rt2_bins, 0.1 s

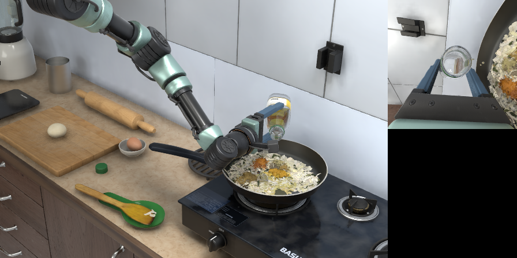R 536 187 269, 63 77 -6, -1 -7 -100, 59. Camera 316 -1147 994, 1 87 -49, 100 -1 0

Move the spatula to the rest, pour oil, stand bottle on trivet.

0 128 128 128 128 128 128 99
